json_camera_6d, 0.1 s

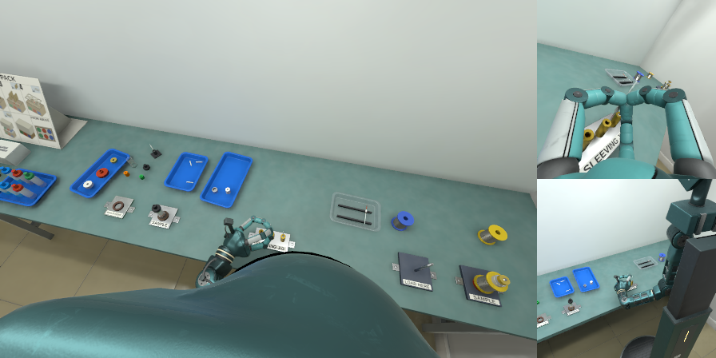R 12 157 740, 91 -37 21, 42 75 -50, 1, tips 0 -9 136, 7 4 137, -8 4 137. Base. Camera 817, 0 -55 -84
{"arm": {"position": [0.012, 0.157, 0.740], "rotation": [-0.032, -0.540, -0.841, 0.424, 0.755, -0.501], "gripper": 0.001, "thumb": [0.000, -0.009, 0.136], "index": [0.007, 0.004, 0.137], "middle": [-0.008, 0.004, 0.137]}, "base": [0.000, 0.000, 0.000]}

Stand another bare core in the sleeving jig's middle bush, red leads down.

{"arm": {"position": [0.017, 0.158, 0.745], "rotation": [-0.027, -0.540, -0.841, 0.423, 0.756, -0.499], "gripper": 0.000, "thumb": [0.000, -0.005, 0.134], "index": [0.003, 0.001, 0.133], "middle": [-0.003, 0.001, 0.133]}, "base": [0.000, 0.000, 0.000]}
